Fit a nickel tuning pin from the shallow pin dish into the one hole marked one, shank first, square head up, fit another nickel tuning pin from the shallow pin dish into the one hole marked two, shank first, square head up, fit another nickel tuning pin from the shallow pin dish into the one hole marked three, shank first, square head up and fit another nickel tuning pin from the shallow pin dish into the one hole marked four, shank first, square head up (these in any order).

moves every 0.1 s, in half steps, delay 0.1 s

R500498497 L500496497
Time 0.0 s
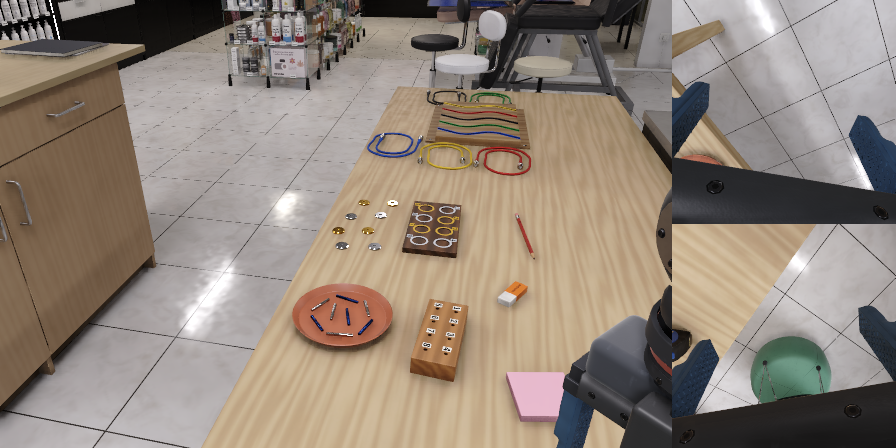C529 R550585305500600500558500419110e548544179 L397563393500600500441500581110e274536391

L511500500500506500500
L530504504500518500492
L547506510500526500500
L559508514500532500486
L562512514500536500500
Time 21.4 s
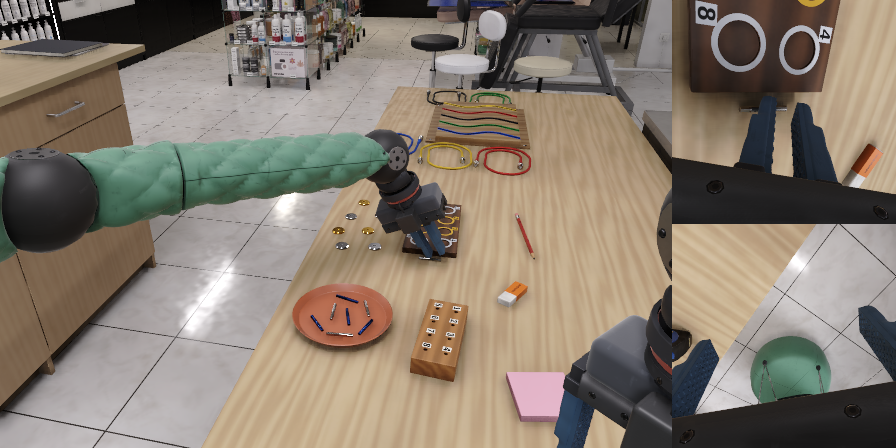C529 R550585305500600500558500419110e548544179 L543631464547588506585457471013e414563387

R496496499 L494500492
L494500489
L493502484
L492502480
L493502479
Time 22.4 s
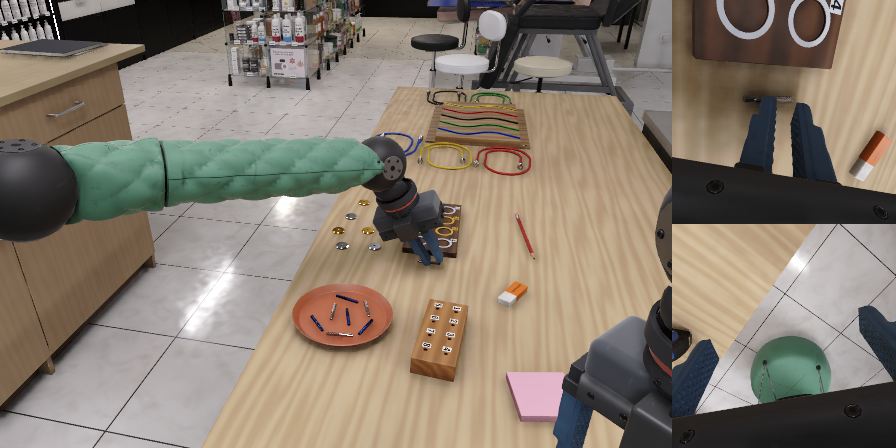C529 R550585305500600500558500419110e548545179 L542631458547588506585457470013e405562393

L497490489499500501500
R499496499 L497486494493494499500
L496482496484488496500
L493484501477484494500
L493484504473482493500
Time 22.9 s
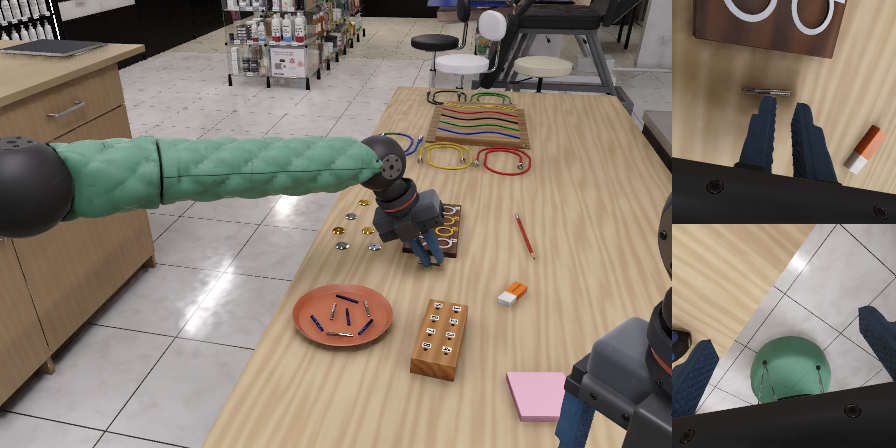C529 R550585305500600500558500419110e548544179 L541630457548588502586453479014e405562393

L492488503473480493500
L492490506473480493500
L492490506473480493500
L492490503475480491500
L494490500479484493500
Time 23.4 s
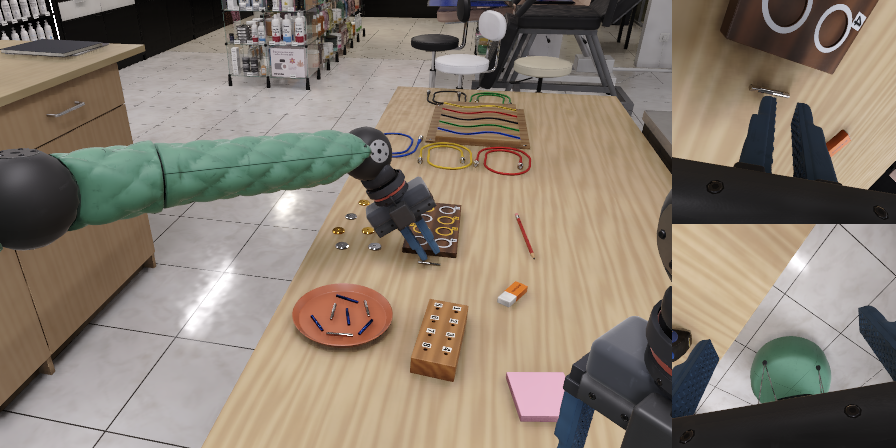C529 R550585305500600500558500419110e548544179 L540628460555583489584446509014e406566392

L496490499480484497500
L497490494475470503500
L496492496465450507500
L496494496458438511500e550498473
L496494496450432513500
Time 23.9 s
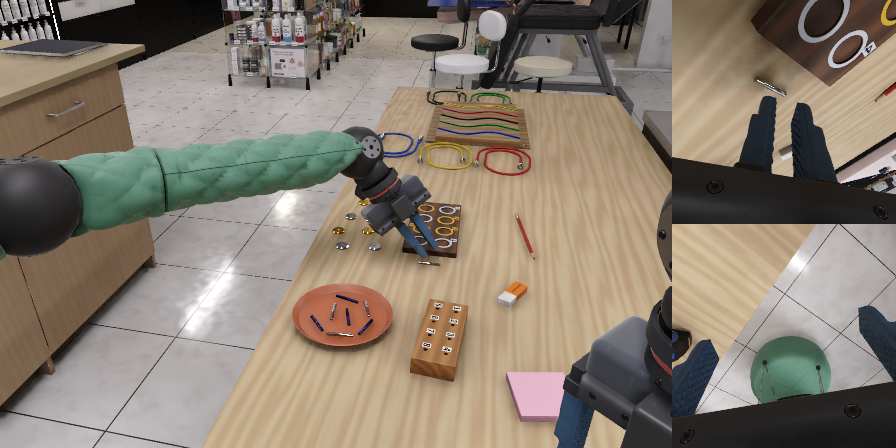C529 R550585305500600500558500419110e548544179 L540628460558580485574455550014e406566391

L497490494449430514500
L496496493449432514500
L496494493458442511500
L494494494469454508500
L494494494483474506500
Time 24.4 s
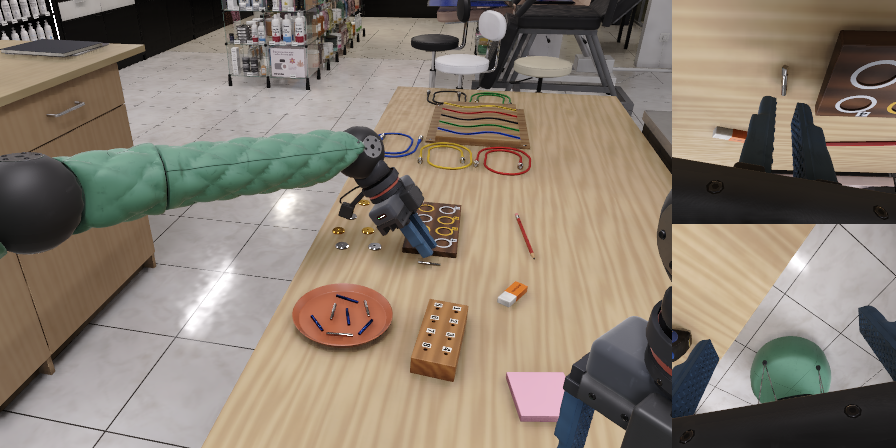C529 R550585305500600500558500419110e548544179 L540627460558580485532495595014e407566391

hold
hold
hold
hold
L496502496
L494512494501500499500
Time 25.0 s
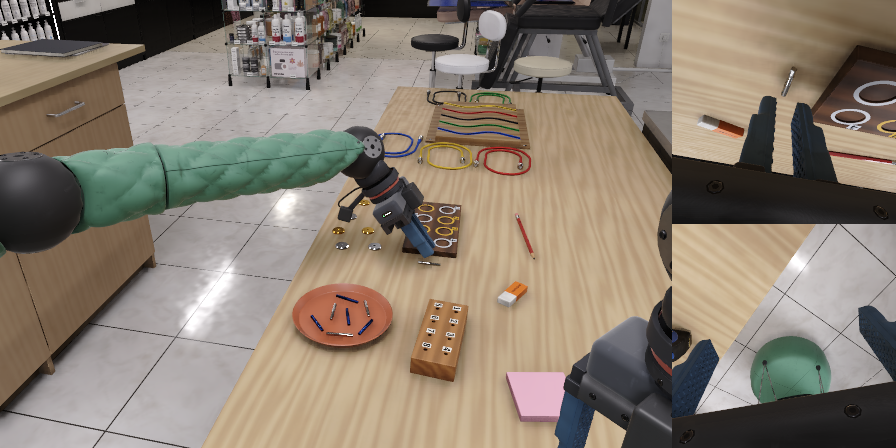C529 R550585305500600500558500419110e548544179 L540627460558580485525501597014e408566390

L496514493
L494512494
L496508493500502500500
L493504496
L496498493
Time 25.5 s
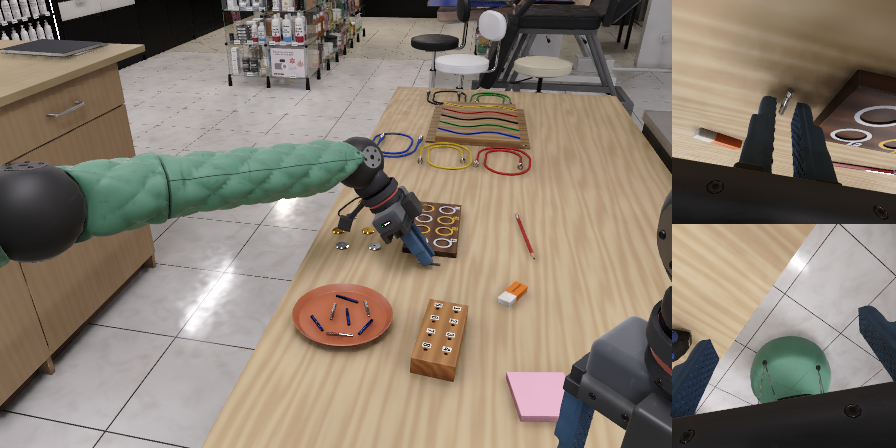C529 R550585305500600500558500419110e548544179 L540632460558580484526500597014e409568389

L496496493
L496496493
hold
hold
L494496492500500500486
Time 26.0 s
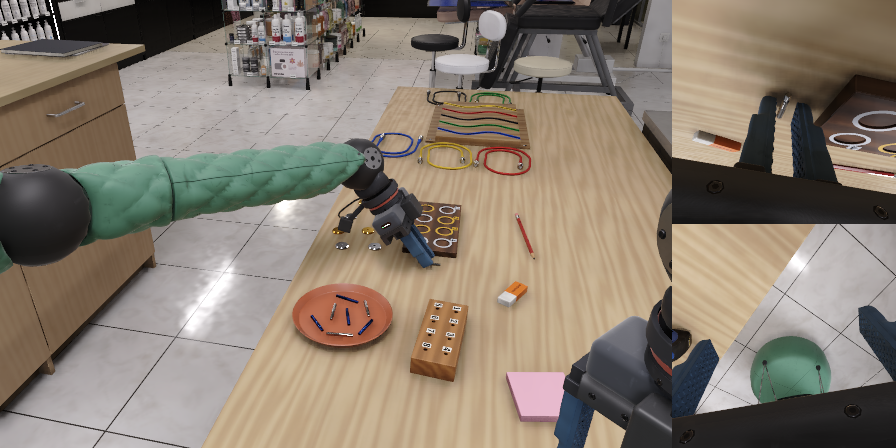C529 R550585305500600500558500419110e548544179 L540633460558580484526500597014e410568389

hold
hold
L494496492
hold
hold
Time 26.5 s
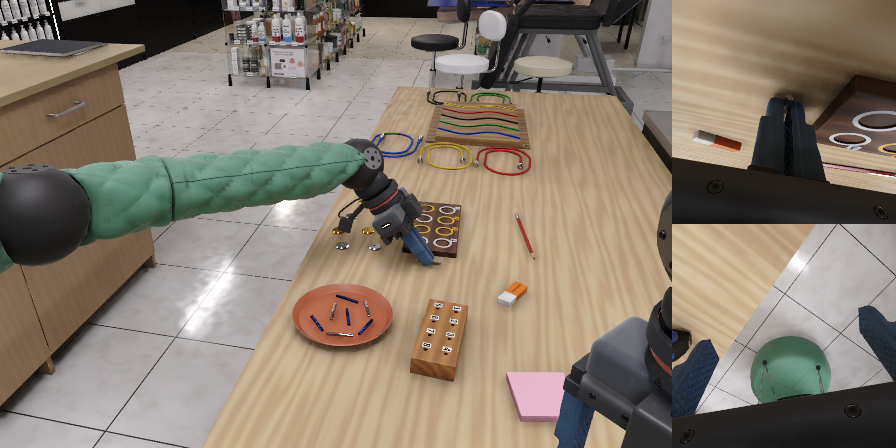C529 R550585305500600500558500419110e548544179 L540633460558580484526500597003e410569389

L496480490501492504500e530488484
L497466489503486511500
L494458489506478517500
L494466483504474521500
L494468480503472523500
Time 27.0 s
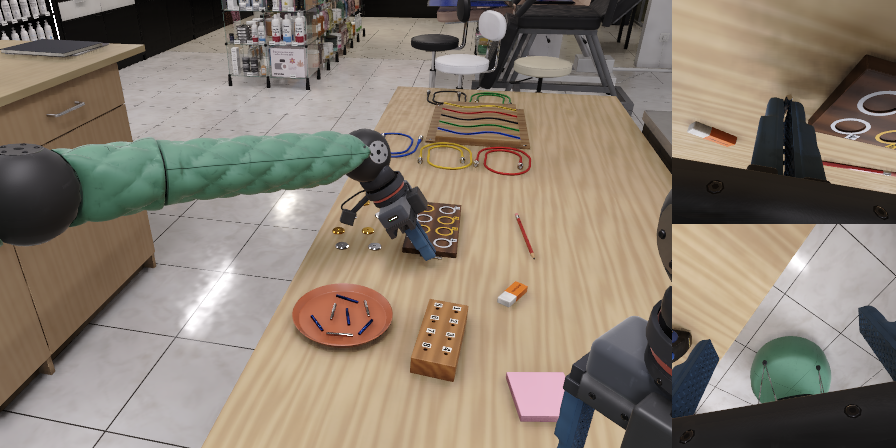C529 R550585305500600500558500419110e548544179 L540628459551586493513500599003e405560393

L496470479501470524500
L493474476500470525500
L493476470497472525500
L493476467497472525500
L492478466497470525500e569482456
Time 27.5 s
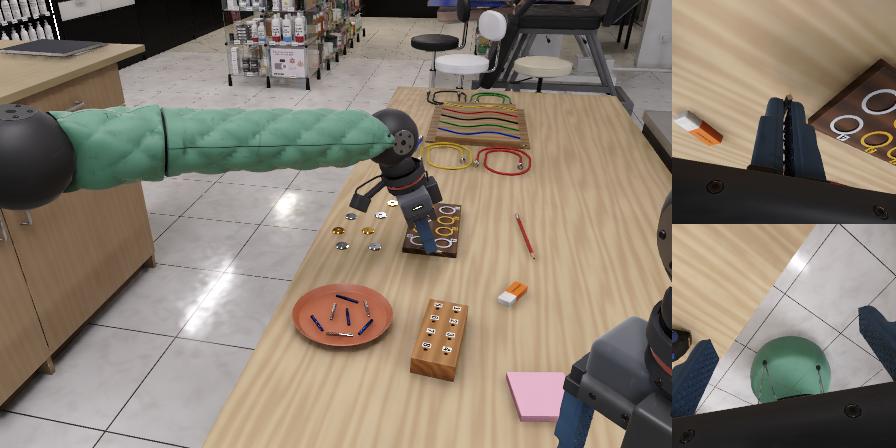C529 R550585305500600500558500419110e548544179 L539622453531595504485501599003e410550391

L490478465496470524500
L490478462494472523500
L487484462491472523500
L487484462489472523500
L486486458489470523500
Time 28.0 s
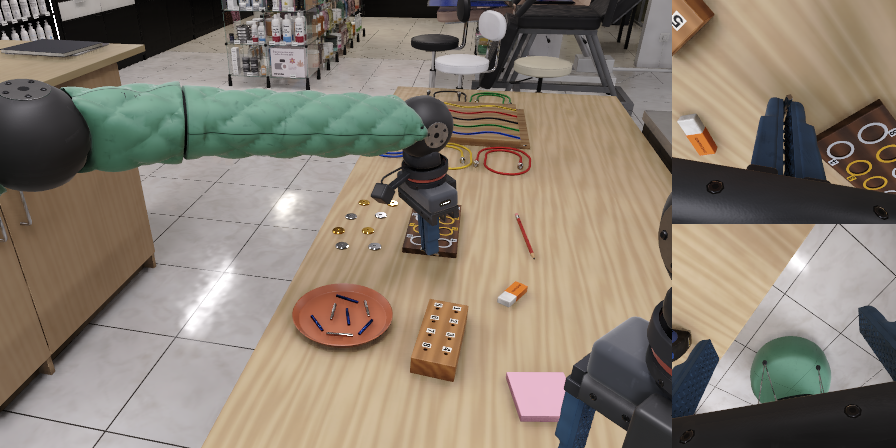C529 R550585305500600500558500419110e548544179 L537617444508600503458500591003e419544385

L487488456490470521500
L485488456487472521500
L485488456486472520500
L485490456484470518500
L483492455483472517500
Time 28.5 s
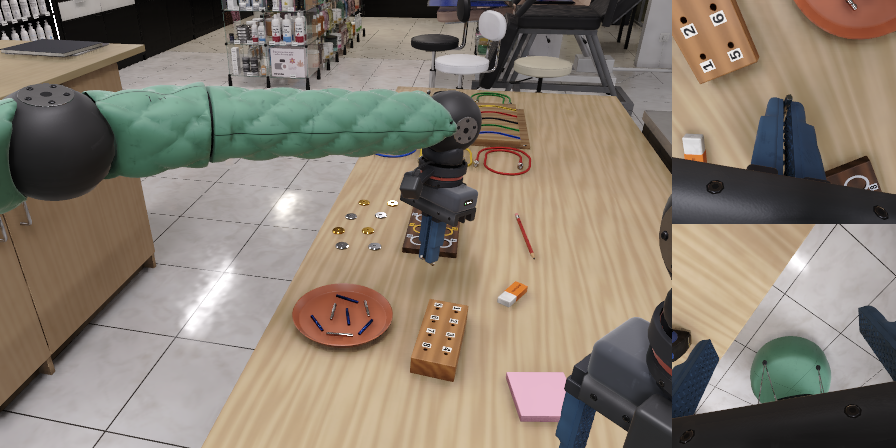C529 R550585305500600500558500419110e548544179 L534615433489599491435500576003e426545380

L483494455483472517500
L482494456482470516500
R497496500 L482494453479470516500
L482496456480472514500
L482496456482472513500
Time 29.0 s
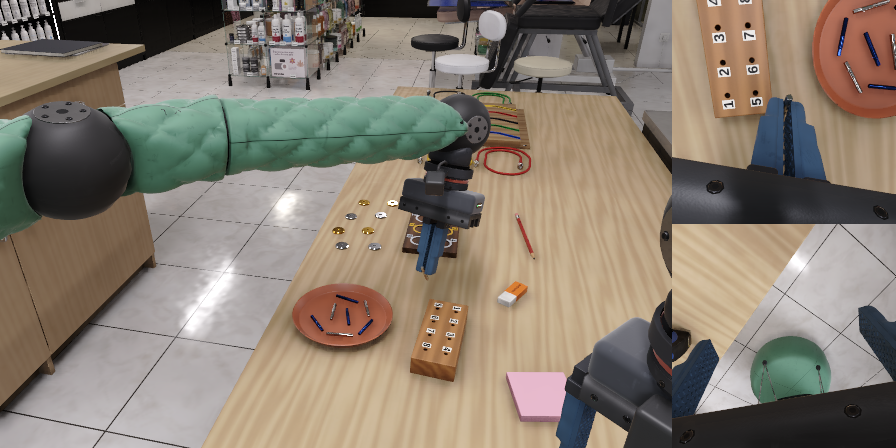C529 R550585305500600500558500419110e548544179 L532614421480593469416500555003e430549376

L480498458479470513500
L482498462477472508500
L485500462477470508500e525530475
L484498467476470507500
L487498470476470504500
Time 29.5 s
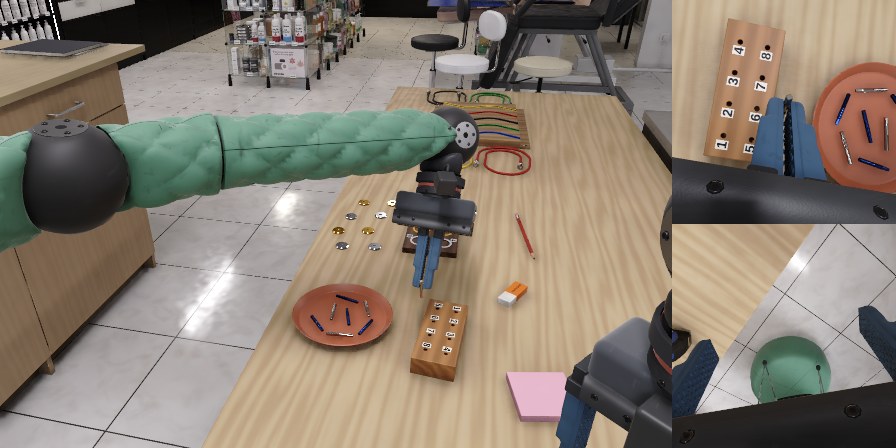C529 R550585305500600500558500419110e548544179 L529614411483582446404499529003e426553380

L487502473476472504500
L490502476477472503500
L492502477476470501500
L492502483476470501500
L494502489480476500500
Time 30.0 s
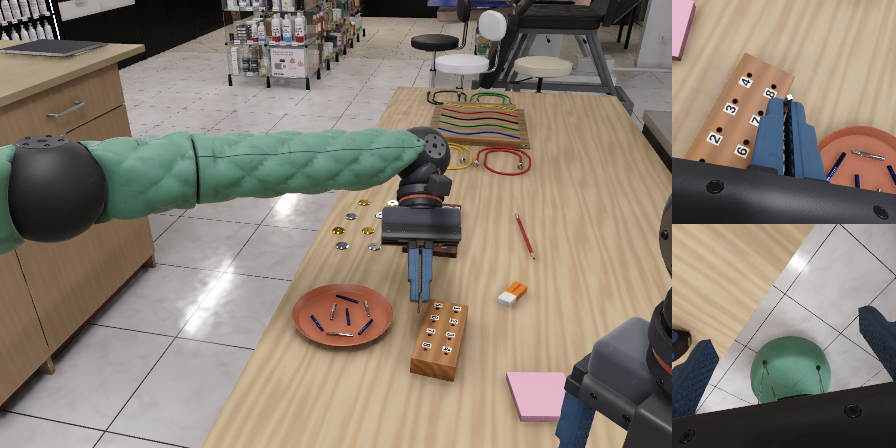C529 R550585305500600500558500419110e548544179 L527615405498567426400500502003e414562387

L497500492484480499500
hold
hold
L499494496499500499500
L496496496
